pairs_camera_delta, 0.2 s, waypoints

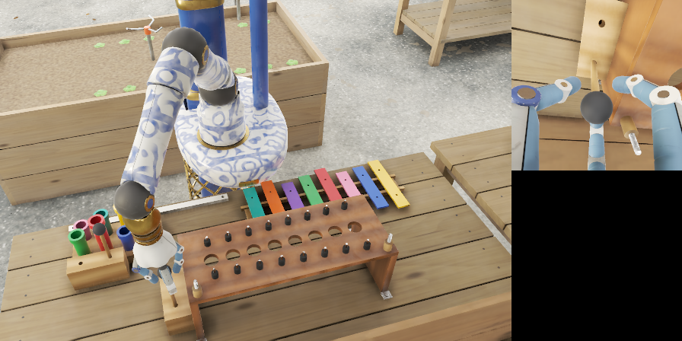R -198 241 1022, 12 74 66, 99 -5 -12, 44, tips 0 -30 146, 26 15 147, -26 15 147. Base. Camera 1040, -3 -74 -67

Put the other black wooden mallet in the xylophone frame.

position x=-2 y=-10 z=-5 thumb thumb_x=+0 thumb_y=+0 thumb_z=+0 index index_x=+0 index_y=+0 index_z=+0 middle middle_x=+0 middle_y=+0 middle_z=+0 | base forward=+0 left=+0 turn_left=+0.0
